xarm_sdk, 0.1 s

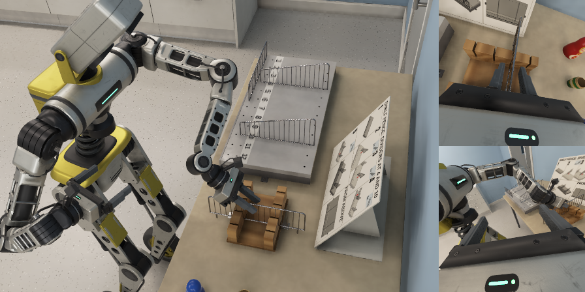R 248 -213 323, 13 98 -14, 99 -14 -8, 110. L 545 17 107, 74 12 -66, 19 -98 3, 30. Base. Camera 982 -815 1296, -38 60 -70, 88 46 -8
right.set_servo_cartesian([248.4, -213.0, 323.0, -148.9, -80.7, 51.2])
right.set_gripper_position(850)
left.set_servo_cartesian([544.8, 17.1, 106.6, 177.0, -48.6, 13.2])
left.set_gripper_position(234)
base.move(0.0, 0.0, 0.0)

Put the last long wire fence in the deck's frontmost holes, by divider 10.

left.set_servo_cartesian([545.9, 16.5, 103.4, 176.9, -48.7, 13.2])
base.move(-0.1, 0.0, 0.0)
